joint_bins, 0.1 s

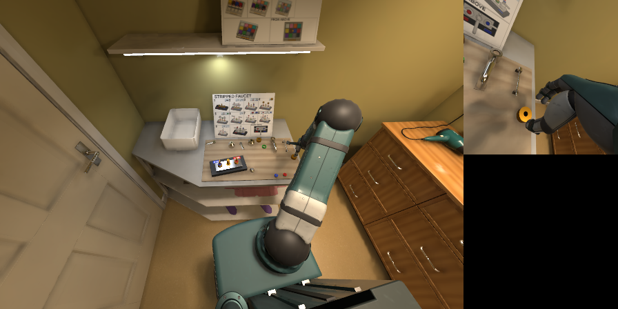R joints 40 46 103 -5 0, 530 -371 76, -1 0 -100, 77 -64 -1, 48, tips 15 16 125, 24 78 126, 6 79 125. Torso joints 655. Base. Head -12 52. Camera 14 157 821, 61 -13 -78, -21 -98 0

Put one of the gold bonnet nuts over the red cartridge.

128 133 127 124 128 127 128 128 128 128 128 128 128 128 128 128 128 128 128 128 128
